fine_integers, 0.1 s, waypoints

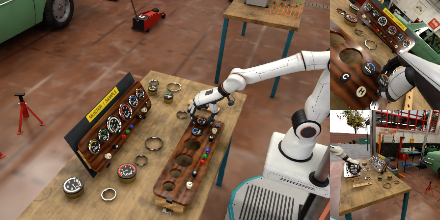R 534 132 77, 0 -1 -100, 98 18 0, 47, tips 21 32 177, 34 100 178, 9 101 178, -14 60 80, -31 59 72. Base. Camera 256 1339 1114, 29 -73 -62, -92 -39 3
53446,13181,7745,20102,24109,-116,4741,2110,3168,17652,3420,9980,17787,858,10098,17774,-1415,6018,8002,-3100,5901,7245,0,0,0

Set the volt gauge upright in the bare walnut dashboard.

53413,13143,7849,20096,24102,-120,5028,2110,3068,17652,3406,10234,17807,858,10198,17774,-1457,5982,7990,-3042,5899,7230,10,-20,0
